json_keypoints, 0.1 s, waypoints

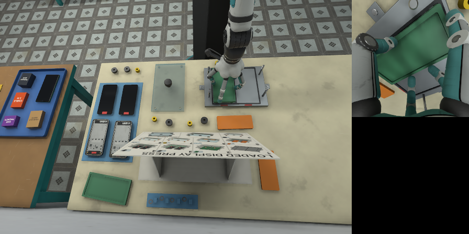R 440 170 43, 0 0 -100, -32 95 0, 80, tips 0 -49 147, 90 -29 145, 26 40 147, -26 40 146, -90 -29 145. Base. Camera 915 194 739, -34 -22 -92, -35 93 -10
{"arm": {"points": [439.9, 170.1, 163.2, 456.2, 122.8, 43.2, 424.0, 217.9, 43.3], "thumb": [0.0, -49.3, 146.5], "index": [89.5, -29.2, 145.1], "middle": [25.7, 40.0, 146.6], "ring": [-25.5, 40.2, 146.2], "little": [-89.5, -29.2, 145.1]}, "base": [0.0, 0.0, 0.000]}

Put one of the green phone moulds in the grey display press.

{"arm": {"points": [439.7, 169.3, 159.7, 453.5, 128.5, 39.7, 426.5, 210.6, 39.8], "thumb": [0.0, -36.1, 143.0], "index": [89.2, -29.2, 145.2], "middle": [21.9, 29.5, 144.4], "ring": [-22.0, 30.4, 144.0], "little": [-89.2, -29.2, 145.2]}}
